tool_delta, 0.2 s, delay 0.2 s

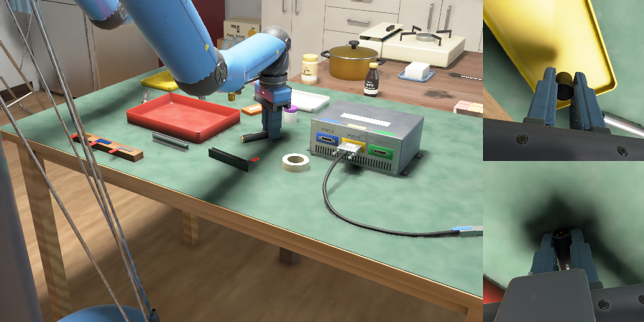R 71 527 1209, 0 100 0, 46 0 -89, 19. L -228 458 1636, 0 100 0, 36 0 -93, 19. Base. Camera 541, 0 45 89, 100 0 0

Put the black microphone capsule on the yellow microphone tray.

R500500500500500500481 L500500507500500500481 B500500500
